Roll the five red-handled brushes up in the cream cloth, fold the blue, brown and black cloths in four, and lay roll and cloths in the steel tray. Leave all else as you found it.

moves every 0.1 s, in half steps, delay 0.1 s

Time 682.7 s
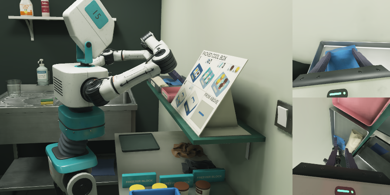C514 R528550653537558573422562490030e519530533 L561583715569568525534500406090e440543699

L500502498500508500500
L500500498500508500500
L502500498500510500500
L502502500500510500500
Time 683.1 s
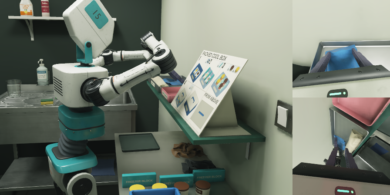C514 R528550653537558573422562490030e519530533 L561583714570568521529500404090e439544701

L500502500500508500500
L500500500500508500500
L500500500500508502500
L500498500500508502500
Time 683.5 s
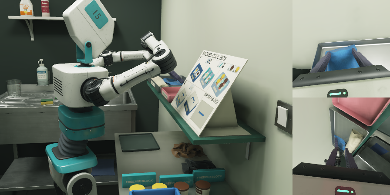C514 R528550653537558573422562490030e519530533 L561583714572568516522500403090e438545702

L502486498
L502470500
L502460500
L504462501
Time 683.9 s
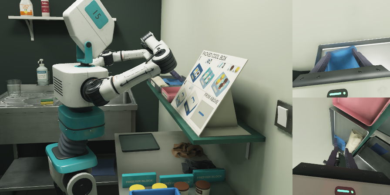C514 R528550653537558572422562490030e519530533 L562580714572568514519500402090e439545701

L511478502
L515496501
L517506503
L517506503
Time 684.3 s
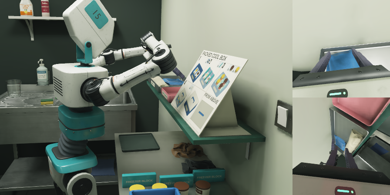C514 R528550653537558572422562490030e519530533 L563575714572568514519500402090e442544698

L509512502
L502518500
L500526502
L500528502
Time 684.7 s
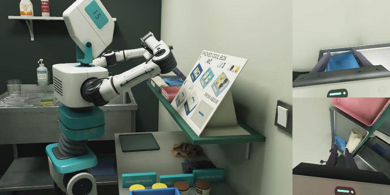C514 R528550653537558573422562490030e519530533 L565577715572568514519500402090e444545697

L500526500
L500518498
L500510500
hold
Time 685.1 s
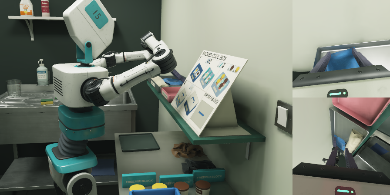C514 R528550653537558573422562490030e519530533 L566583715572568514519500402090e443547698

hold
L500500500
L494488499
L489472496
L482458493
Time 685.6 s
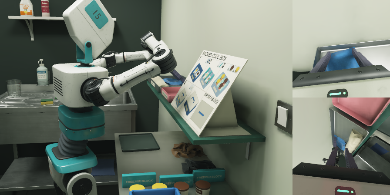C514 R529550653537558573422562490030e519530533 L565582715572568514519500402090e443547698

L478452492498500500495e480468504
L472454494497492507500
L470458494495482513490
L469462490493478516500
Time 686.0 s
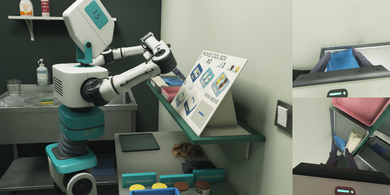C514 R528550653537558572422562490030e519530533 L560573714570570515521500402090e439540699

L465464491495478517493
L464468493495478517500
L466470495493478518495
L473476496493478518500
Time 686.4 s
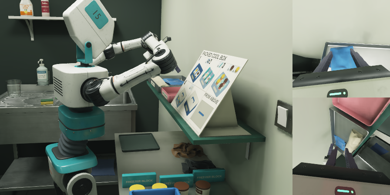C514 R528550653537558572422562490030e519530533 L552564711556579523539499408070e443532690

L480482494495480515500
L489492496498488509500
L496498499
hold
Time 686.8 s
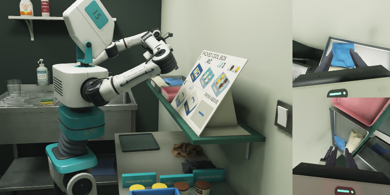C514 R529550653537558572422562490030e519530533 L548561710546585526549500413070e447530683

hold
B500500499
B497500491
B492500477
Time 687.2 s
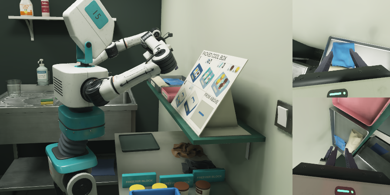C514 R528550653537558572422562490030e519530533 L548561710546585526549500413070e447530683

L501498496 B486500461
R499498494 B481501448
L501498494 B477501438
B476502432
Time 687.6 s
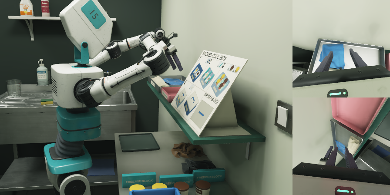C514 R530550637544558568421562498030e508530519 L556561692549585521540500408070e453530675

R498500498 L500498498500500500500 B476502431
R500500498 B477502434
B479501441
R500500502 B483501451
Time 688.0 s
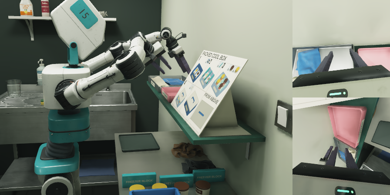C514 R529550607557558558423562514030e483530495 L566561655552585511520500402070e461530660

L501502504 B488500465
L501502506 B493500481
R503502504
R501502506 L501500506
